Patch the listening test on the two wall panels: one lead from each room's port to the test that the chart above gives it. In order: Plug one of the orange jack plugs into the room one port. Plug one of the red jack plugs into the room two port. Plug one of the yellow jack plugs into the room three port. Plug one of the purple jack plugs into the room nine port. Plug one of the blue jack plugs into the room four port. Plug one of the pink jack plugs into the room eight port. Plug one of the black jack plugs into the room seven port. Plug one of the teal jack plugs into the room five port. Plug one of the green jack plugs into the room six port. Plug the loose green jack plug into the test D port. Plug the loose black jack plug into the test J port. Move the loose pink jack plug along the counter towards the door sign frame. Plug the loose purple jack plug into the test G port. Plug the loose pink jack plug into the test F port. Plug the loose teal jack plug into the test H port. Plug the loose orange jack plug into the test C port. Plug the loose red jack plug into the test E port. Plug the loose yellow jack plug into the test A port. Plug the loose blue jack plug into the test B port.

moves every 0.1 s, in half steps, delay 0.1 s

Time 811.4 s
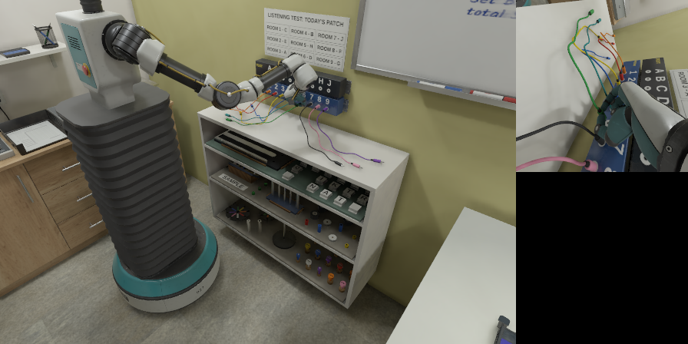C535 R542648581540583539424507564002t517534607i519557608m506546562r489543556l478542551e469607521

R501496506i502490494
R501496506t501512494i502489494
R501496506t501515492i503487492
R501496506t501517491i503485491
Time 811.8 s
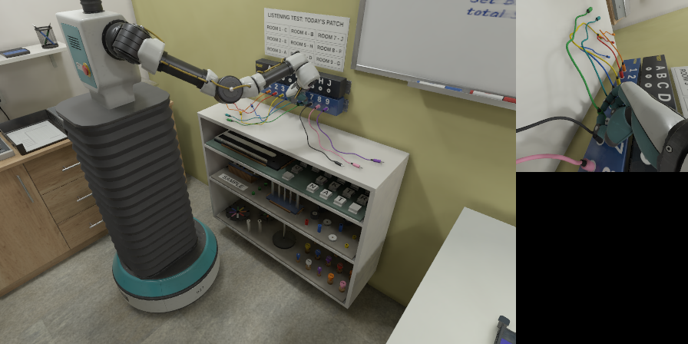C535 R543648583540583539423507564002t518534607i518556608m506546562r489543556l478542551e470605525

Rt502518489i504483489
Rt502520488i504481487
Rt502522486i505480485
hold
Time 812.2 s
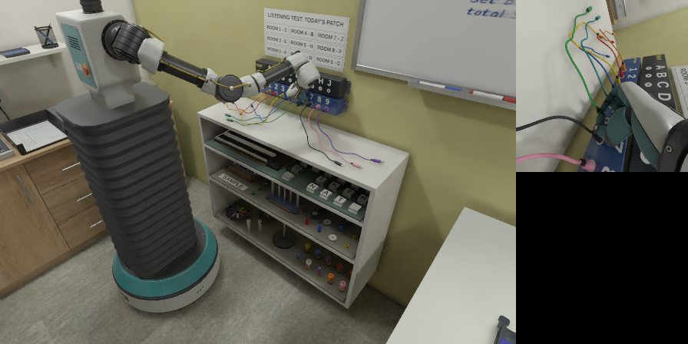C535 R544648583540583539424507564002t519534607i519556608m506546562r489543556l478542551e471604525

hold
Ri505480485
hold
hold
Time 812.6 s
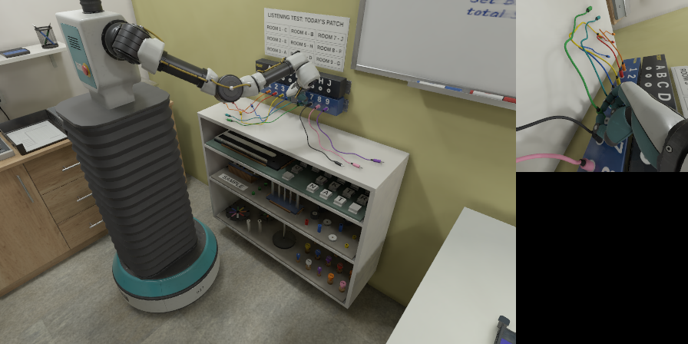C535 R544648583540583539423507564001t520534607i518556608m506546562r489543556l478542551e471604525

R493494495
R484494486
R482494483t501521486i505481487
R486492488t500517490i503485490l500500499
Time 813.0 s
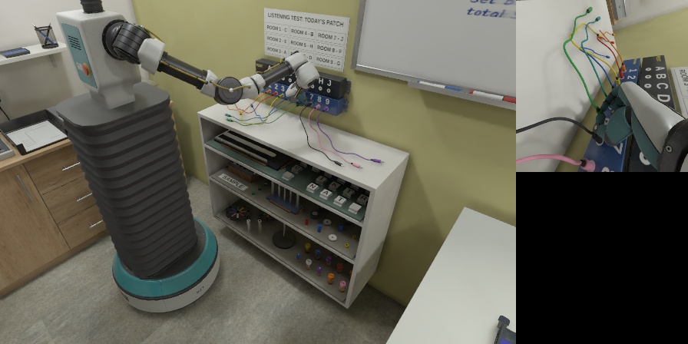C535 R543647582540583539424507564001t520534607i518556608m506546562r489543556l478542551e470606522

Rt499512493i502489493m500500499r500500499
R494496497i502489494
Rm500499500
Rl501500501
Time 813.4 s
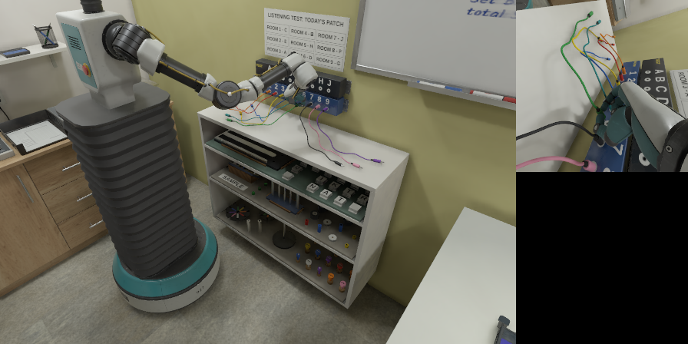C535 R541647580540583539424507564002t519534607i518556609m506546561r490543555l478542550e469608519

hold
hold
hold
R501496504
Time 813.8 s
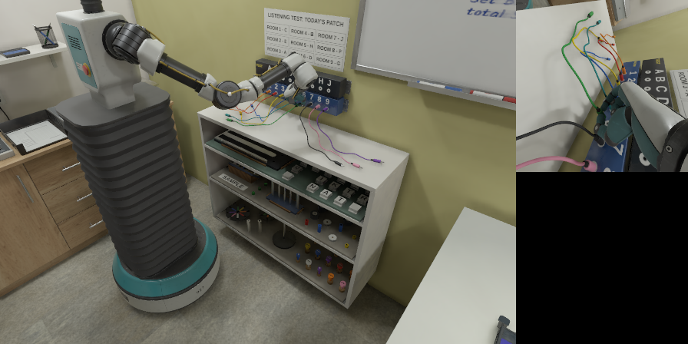C535 R541647580540583539424507564001t518535607i518557609m506545562r490543555l478542550e469608519

R507496511498500500500
R506496513
R505496511t501511494m500500501r500500501
R503494506
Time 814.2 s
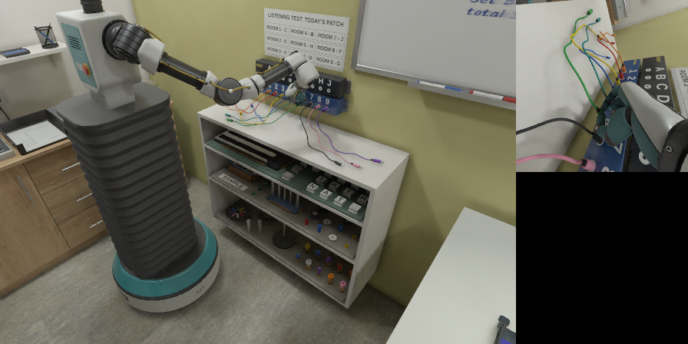C535 R543647582540583538424507564001t518535607i518557609m506545562r490543555l478542550e470606523

R501494504
R499496504
R499496504
hold
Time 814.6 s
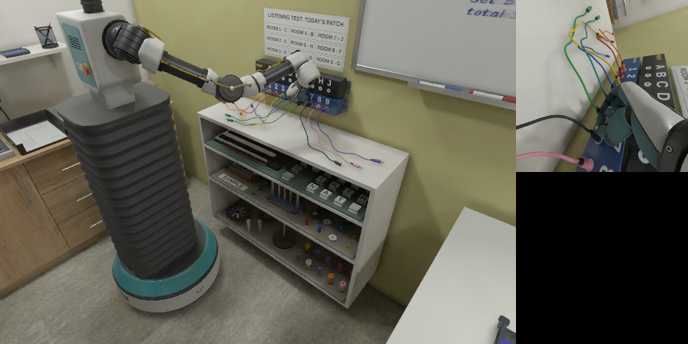C535 R544647583540583538424507564001t518535607i518557609m506545563r490543556l478542551e471604525

Rt501512493i503488492
Rt501515492i503486491
Rt501517490i504484489
Rt501519489i504482488
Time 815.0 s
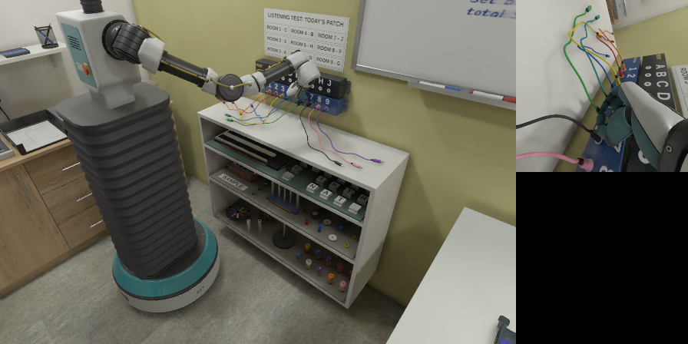C535 R544647583540583538424507564001t518535607i518557609m506545563r490543556l478542551e471604526

R496496499t502522486i505480485
R489494490i505479484
R482492481t502521487i505480486
R480492481t501517490i504484489m500501499r500500499
R486492488t500512493i502488492l500500499
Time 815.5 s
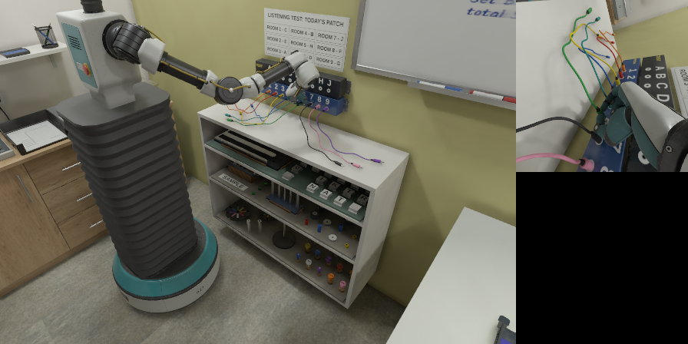C535 R543647582540583538424508564001t519535607i518557609m506545563r490543556l478542551e470606522

Rt500511494i502489493
R496496499
Rl500500501
R496496499
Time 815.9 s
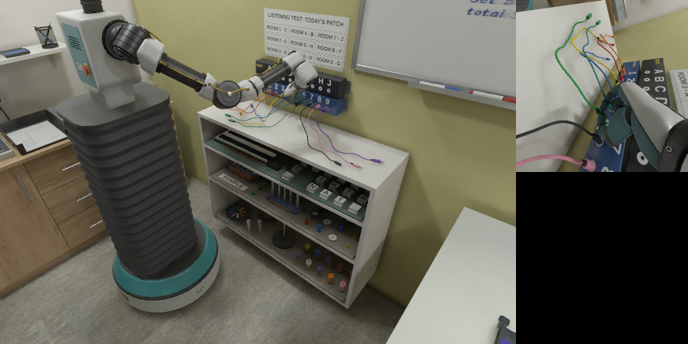C535 R541646580540583538424507564002t517535607i518557609m506546562r490543555l478542550e469608519

hold
hold
R500504502502500500500
R505512507
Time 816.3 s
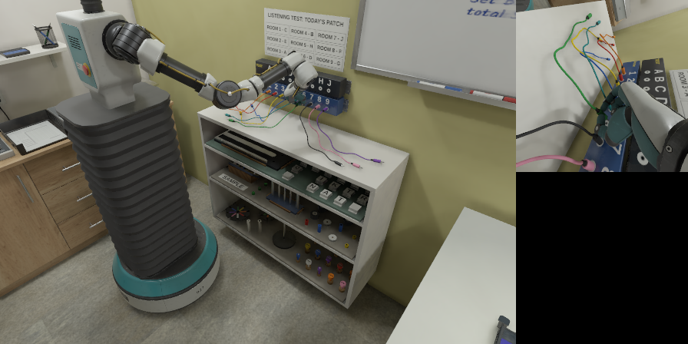C535 R541646580540583538424507564002t517535607i518557609m506546562r490543555l477542551e469608519

R505514511502498498500
R503510510
R503504508502500498500t502513493i503488492m500499501
R507500509t502515492i503486491
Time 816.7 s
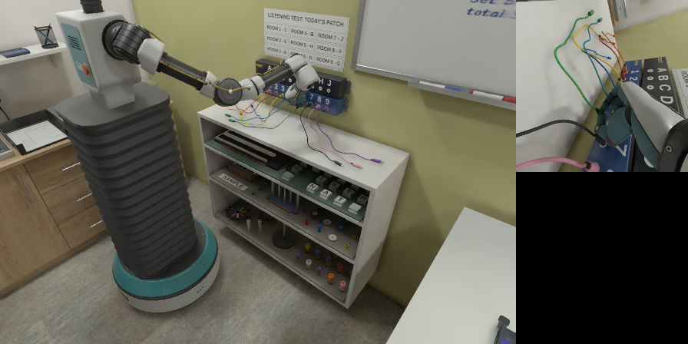C535 R542649582540583540423507563001t517535607i518557609m506546562r490543555l477542551e470606522

R509498509t503517490i504484489
R509498511t503519488i504482487
R509498511t503521487i505480486
R509498511t503523484i505479484
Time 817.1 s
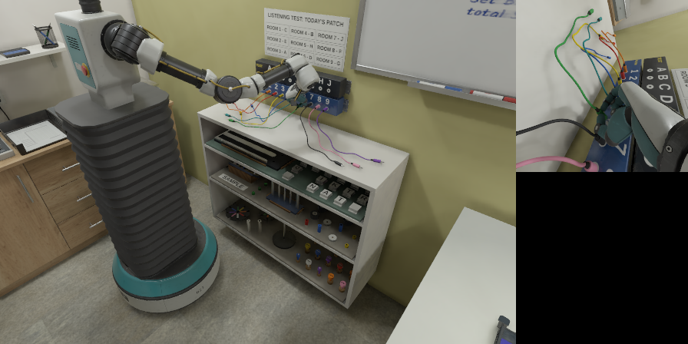C535 R543649582540582541423506563001t518535607i519556609m506545563r490543555l477542551e470605524

R507500511i505478484
hold
hold
R494502499
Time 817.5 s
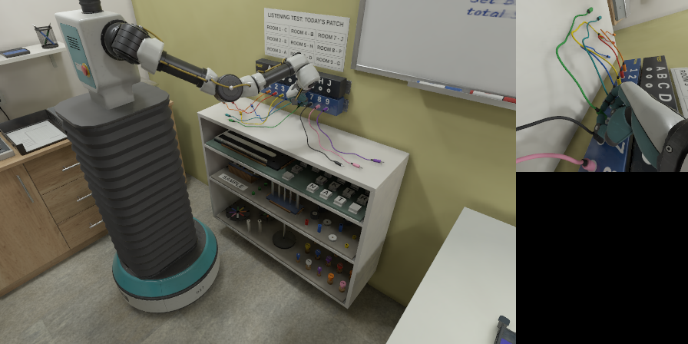C535 R544648583540582541423506563001t518535608i519556609m506545563r490543555l477542551e471604525

R487500490
R484498488
R486496488
R487494492
